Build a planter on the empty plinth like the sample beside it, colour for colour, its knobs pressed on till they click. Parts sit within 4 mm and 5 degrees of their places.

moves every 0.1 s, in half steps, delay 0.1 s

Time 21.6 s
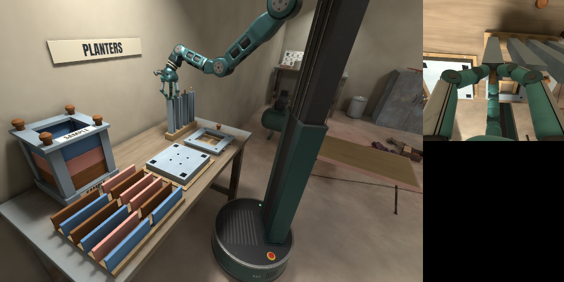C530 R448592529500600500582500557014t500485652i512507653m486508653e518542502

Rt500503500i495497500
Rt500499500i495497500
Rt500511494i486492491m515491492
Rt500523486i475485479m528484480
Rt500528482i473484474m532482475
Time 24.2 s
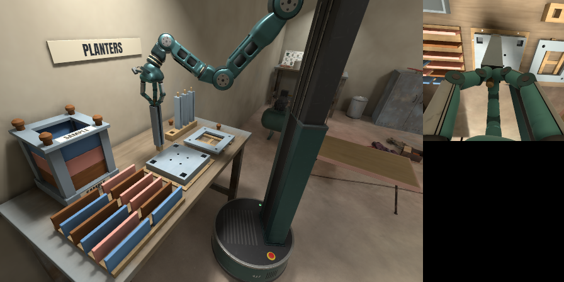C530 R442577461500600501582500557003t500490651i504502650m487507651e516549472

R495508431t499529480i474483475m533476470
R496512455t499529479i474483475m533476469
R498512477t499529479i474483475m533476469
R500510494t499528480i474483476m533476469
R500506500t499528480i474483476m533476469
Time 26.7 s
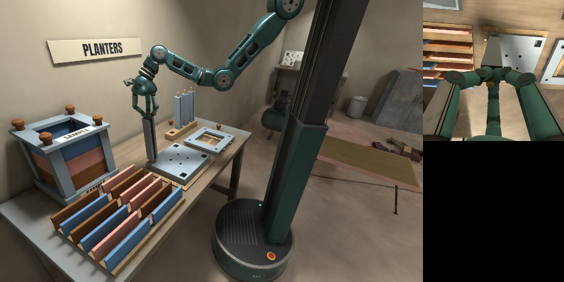C530 R438586450500600500582500557003t500490651i504502650m488507651e515548465

R499508509t499529480i477484480m533474468
R500508506t499529480i478484480m533474468
R501508504t499529480i478484480m533474468
R500510500t499529479i478484480m533474467
R500510500t499529479i478484480m533474467
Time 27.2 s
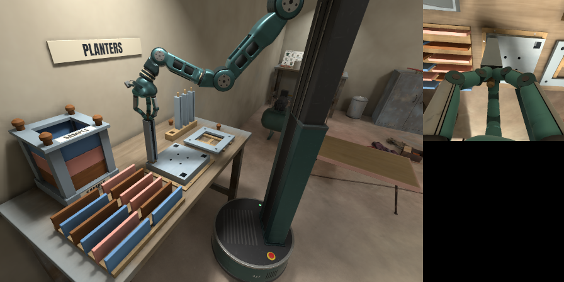C530 R438589451500600500582500557003t500490651i504502650m488507651e516548466

R500510500t499529479i478484480m532474467
R500510500t499529479i478484480m532473467
R500510500t499529480i478484481m532473467
R500510500t498529479i479484481m532473467
Rt498529479i479484481m532473467
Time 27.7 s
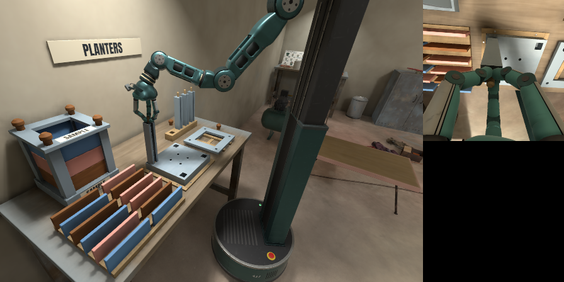C530 R437592451500600500582500557003t500490651i504502650m488507651e516549466

Rt498529479i479484481m532473468
Rt498529479i479484481m532473468
R500504500t498529480i479484482m532473468
R500506500t499524485i483487486m529479475
R500504500t500510495i493495495m511490493
R502502499t500499500i501500500m500500501
Rt500499500m499500500
R500502500t500499500i501501500m499501500
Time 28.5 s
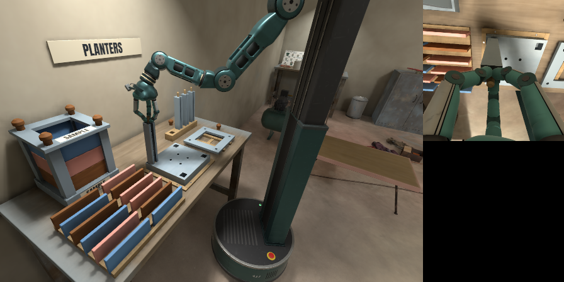C530 R438591451499600500582500557005t500489652i505503651m487508652e516549466

R500486500t500499499i501501499m498501499
R501466504t500495500i506503500m496502500
R504452522500504500500t500490500i511507501m493504500
R509452548500510500500i511506502
R517464579500518500500t500495501i508505502m497502501
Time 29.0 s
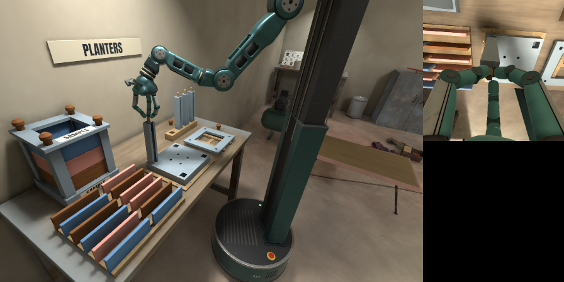C530 R438585453500600500583500556017t500483652i511506651m482510652e516548467

R522480605500524500500m501500501
R524490615499526498500
R525492617499526498500m502499500
R524494615500526500500
R523494613502526499500
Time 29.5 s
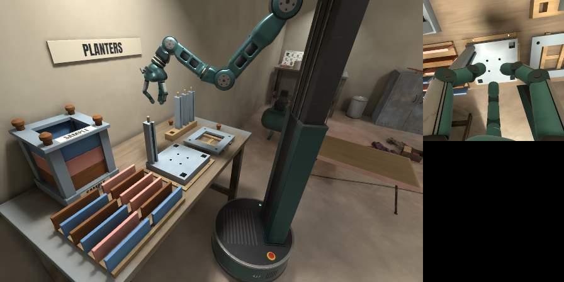C530 R444579480500600499593501537028t500478653i518511653m480511653e519550478

R524494615502526499500
R524494615502526499500
R524496615500526500500
R525496617500528500500
R524498615502528499500
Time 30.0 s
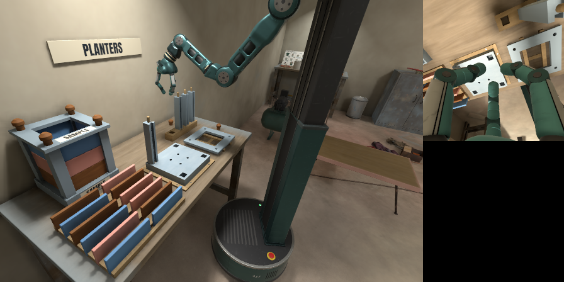C530 R451578512500600499599501512028t500478653i518511653m480511652e522550490

R523500611502526499500
R520506597502522499500
R517512579500518500500
R511522551500512500500
R505528526
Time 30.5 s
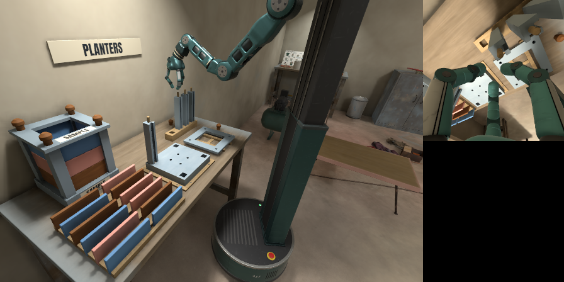C530 R457579540500600499599500490028t500478653i518511653m480511652e523546502

R501520508503502501500
hold
hold
hold
R502510499t500502500i498499500m502499500
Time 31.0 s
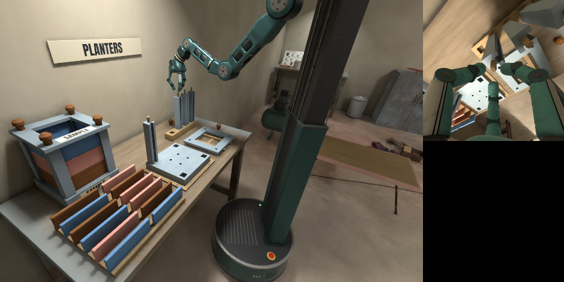C530 R457583544499600500599501487028t500478653i518511653m480511652e524546503

R501522497t500505500i495497500m504497500
R499532498t500505500
R499534498t500505500i495497500m504497500
R500530500t500505500i495497500m505497500
R500522500t500505500i495497500
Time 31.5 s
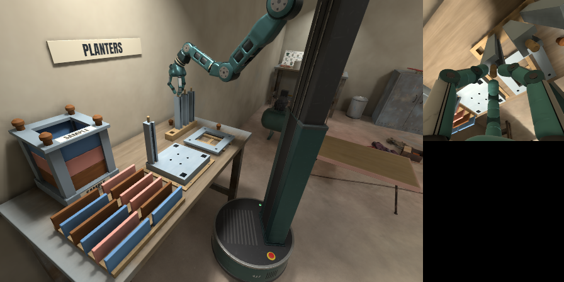C530 R457589543500600500599500487018t500483653i514508653m484509653e525548502

Rt500505500i495497500m505497500
R500504500m505497500
Rt500501499i497499498m501499499
Rt500513493i483490489m515491490
Rt500524485i470483476m528484478
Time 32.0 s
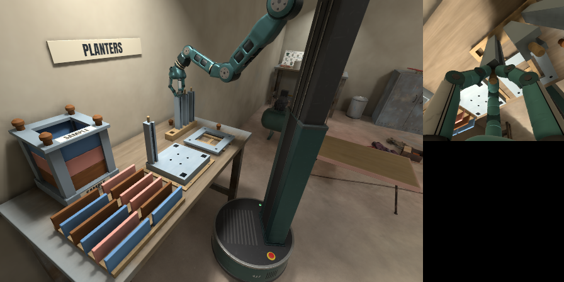C530 R457592544499600500599501487009t500487653i510506654m489507653e526548502

Rt500530479i464479466m535480468
hold
hold
R502480499
R501460497
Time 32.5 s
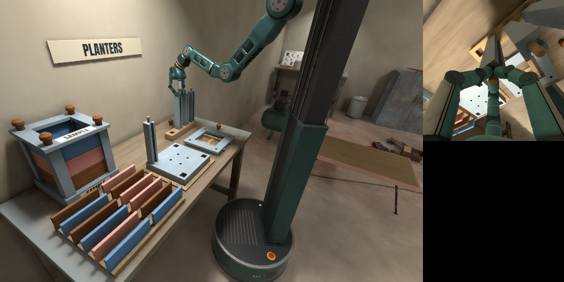C530 R457592544500600500599500487005t500489651i508505652m490506652e526548502

R499448496500498500500
R502446489500494500500
R508454459500484500500
R513468427500472500500
R520480400499462498500
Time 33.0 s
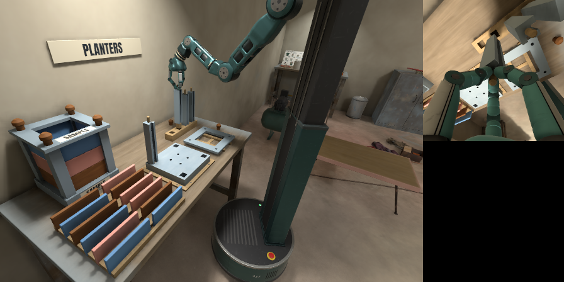C530 R458580537499600500600501496005t500489651i508505652m490506652e525548501

R523486385499454498500
R523490380500452500500
R523492380500454500500
R523496380497454499500
R523496380497452499500
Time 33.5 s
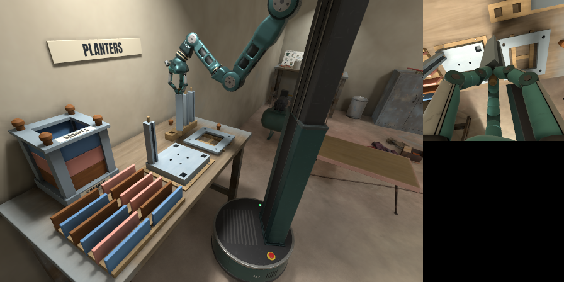C530 R464576506499600501593500537005t500489651i508505652m490506652e530555489

R523496380499452498500
R523496380499454498500
R522498378497454499500
R522498378497454499500
R523498380497454499500
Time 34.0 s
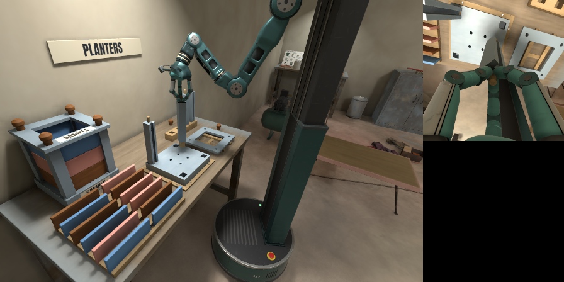C530 R471576473500600501568500574005t500489651i508505652m490506652e534558477

R521498381498454501500
R521500381498454501500
R522502383499454498500
R521506396499458498500
R516508413498466501500
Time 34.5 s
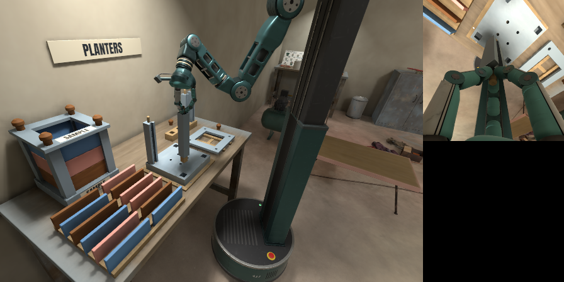C530 R477576441500600501530499595005t500489651i508505652m490506652e534559466

R510512436498474501500
R509516460497484499500
R504516482497492499500
R500512496
hold
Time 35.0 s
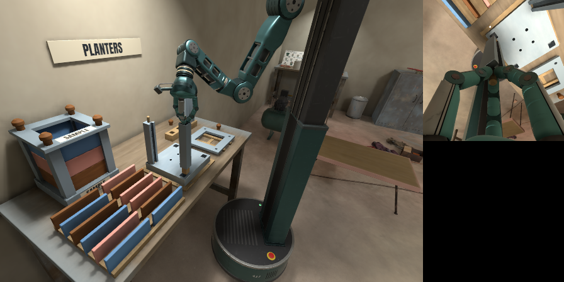C530 R479580428500600500512500599005t500489651i508505652m490506652e534558461

R500500500
hold
hold
hold
R496500501
R492502501
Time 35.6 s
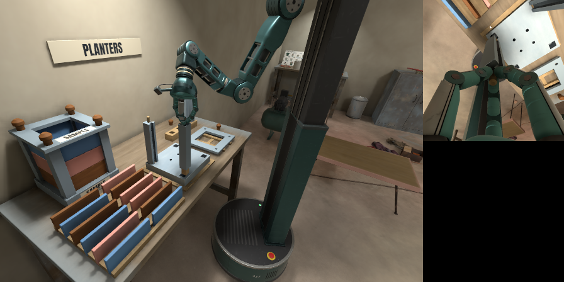C530 R479580428500600500513500599005t500489651i508505652m490506652e535558461

R489504500500502500500
R490504502
R494506500
R498508501
R502510499
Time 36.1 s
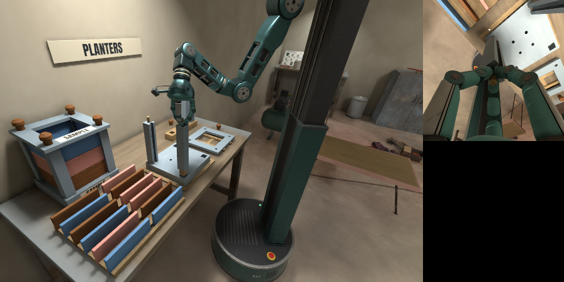C530 R477582428500600500514500599005t500489651i508505652m490506652e534558461

R502510499
R502510499
R500510500
R500510500
R500510500
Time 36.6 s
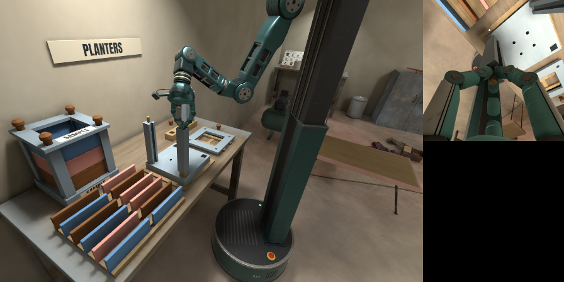C530 R477585428500600500513500599005t500489651i508505652m490506652e535559461

R502510499
R502510499
R500510500
R500510500
R500510500
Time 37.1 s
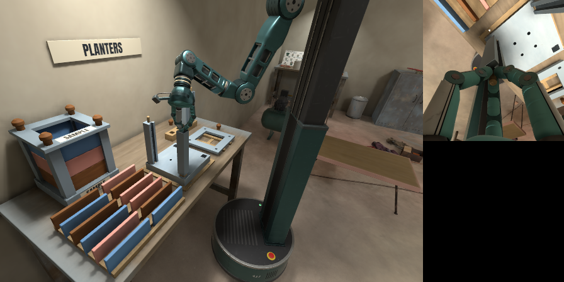C530 R477588428500600500513500599005t500489651i508505652m490506652e537559461

R500510500
R500510500
R500510500
R500510500
R500508500
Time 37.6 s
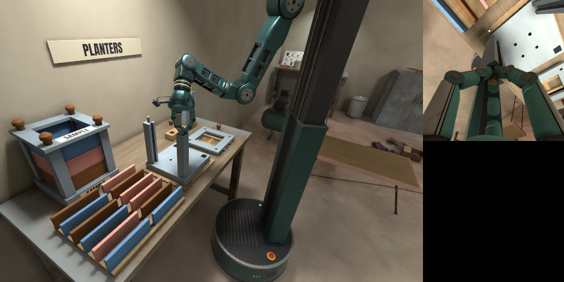C530 R477591427500600500513500599005t500489651i508505652m490506652e538560462

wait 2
Rt500517491i479487485m521487486
R500504500t500502499i498499499m502499499
Rt500499500i501500500m499500500
R501502502t500499500i501501500m499501500
R501486502t500498500i501501500m499501500
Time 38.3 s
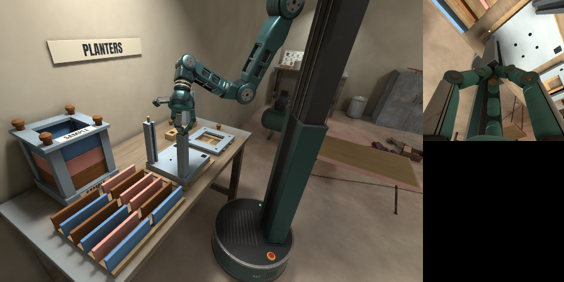C530 R477591427500600500513500599009t500487652i510506653m488507652e538560462

R500466504500502500500t500498500i502501500m498501500
R492452524500504500500t500492499i509505499m493504499
R485452551500508496500t500491500m493504500
R475470580500514494500t500493500i507504500
R467490604501520491500t500498501m498501501
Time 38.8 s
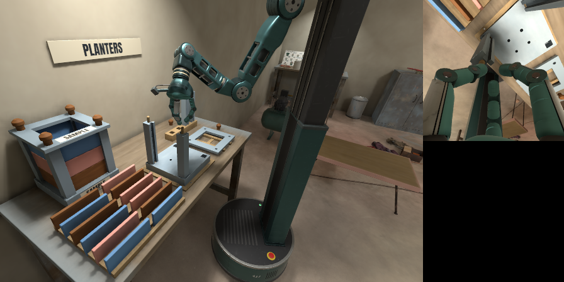C530 R475582435501600500518500598025t500478652i517510652m482510652e534558463

R469504616501520491500
R470508618502520493500
R474510617502522495500
R478510617502524495500
R482508616500524496500
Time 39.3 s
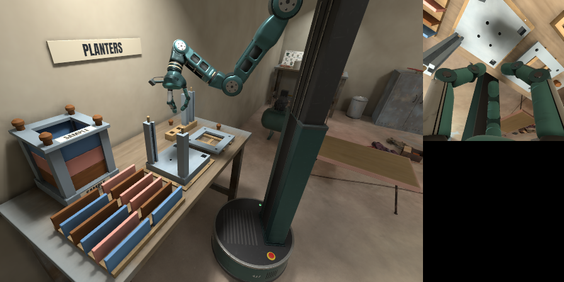C530 R467583467508600499538498593027t500478653i519511652m481511652e527556474

R485506619501522497500
R488504620503522497500
R491500619503520497500
R498496618502520499500
R504494618502520499500
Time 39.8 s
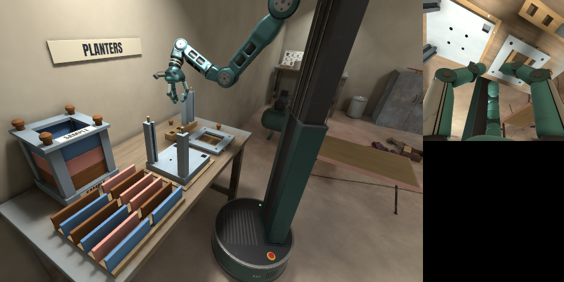C530 R464584500511599497556496583027t500478653i519511652m481511652e523551489

R507492619503520501500
R508490619503520501500
R513488619503522503500
R515486618503522503500
R518486617504522505500
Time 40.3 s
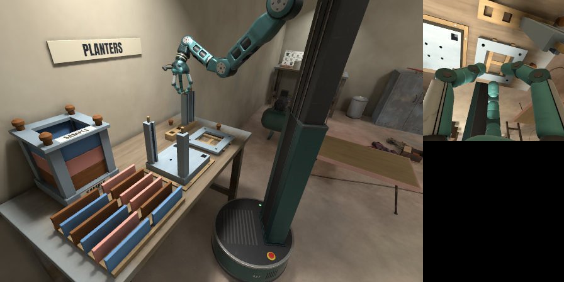C530 R466582533509599496572496569027t500478653i519511652m481511652e522543505

R520486616505520507500
R522486616505520507500
R525488610505522509500
R524496598505520509500
R520508580505516507500
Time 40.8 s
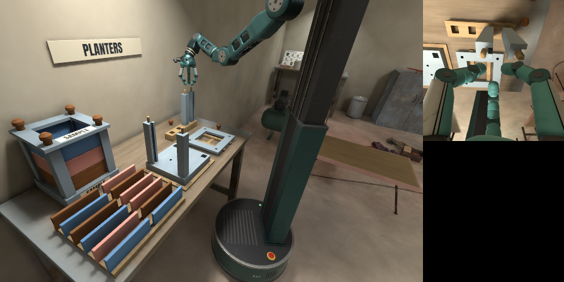C530 R472578564502600498585499553027t500478653i519511652m481511652e525533522

R513520551504510505500
R506528521
R500520506
R498506501502500499500
hold
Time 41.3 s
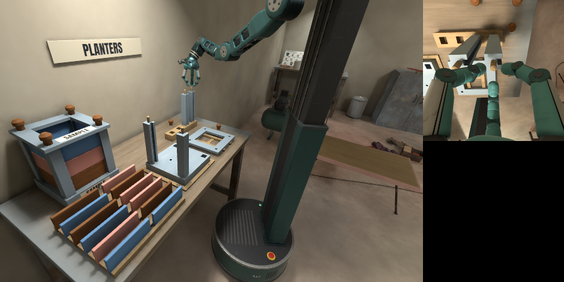C530 R474583574500600499588501548027t500478653i519511652m481511652e527528528

hold
R500508500t500503500i498499500m502499500
R500520500t500505500i496498500m504498500
R500530500t500505500
R499532498t500505500i496498500m504498500
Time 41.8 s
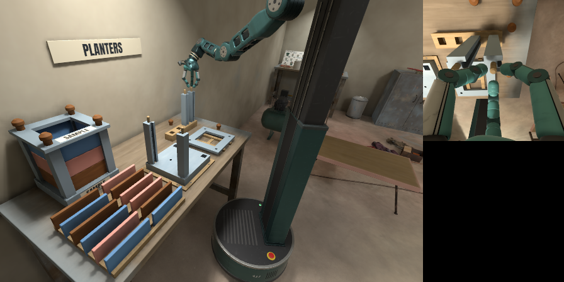C530 R474586574500600500588500548022t500481653i517510652m483510652e527528528

R499528498t500505500i496498500m504498500
R500522500t500505500i496498500m504498500
Rt500505500i496497500m504497500
R500502500t500506500i496497500m505497500
Rt500501500i499500500
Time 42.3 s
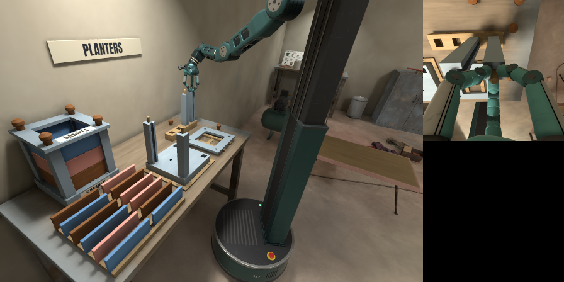C530 R474592574500600500588500548010t500488653i512507653m488507653e527528528

Rt500506497i492495496m507496496
Rt500518489i477487484m521488484
Rt500523485i472484478m527485478
Ri473484479
Rt500521487m525485480
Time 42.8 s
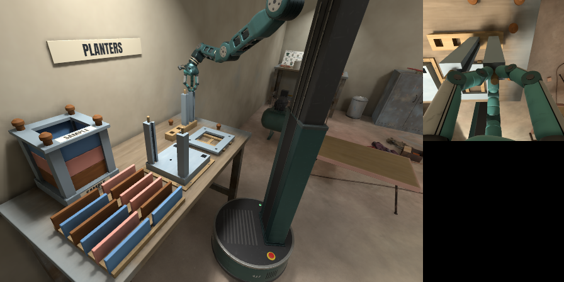C530 R474592574500600500588500548005t500491652i511506652m491505652e527528528

hold
hold
hold
R500496500
hold
hold
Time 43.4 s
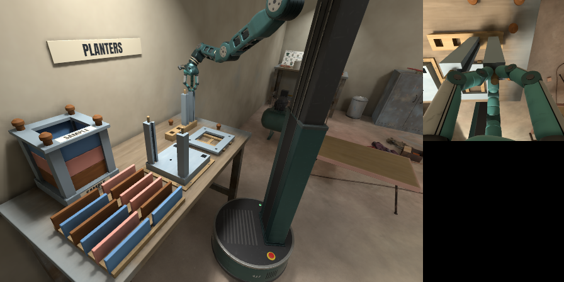C530 R474592574500600500588500548005t500491652i511506652m491505652e527528528

hold
R500480500
R500460500
R497450499502496499500
R495448498503488501500t500522486i472484478m527485478
R483458496507470502500t500524484i469482474m530483475
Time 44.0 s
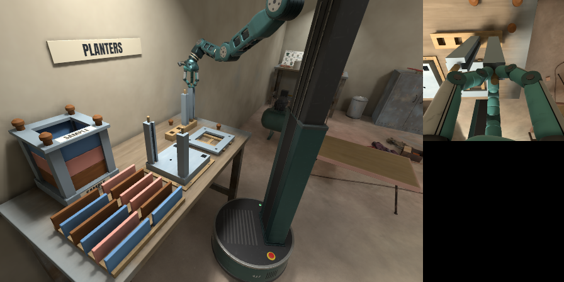C530 R474585574500600500587500549005t500491652i511506652m491505652e527528528

R473474495513450501500t500527481i466480470m533481471
R465486492517438500500t500528480i465480468m534481469
R462492489517432500500
R463496486517430500500
R465498481515430501500
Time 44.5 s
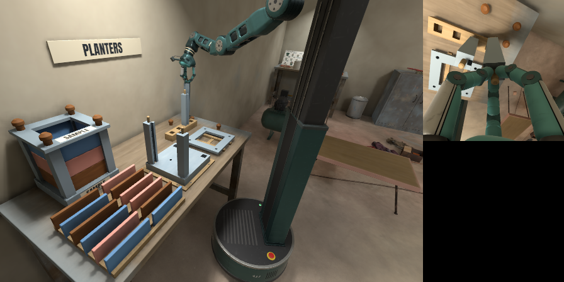C530 R466578573496599512555492583005t500491652i511506652m491505652e520520529

R467502476515430501500
R468506471515430499500
R470510466514430497500
R473510463514430497500
R474514460514430497500
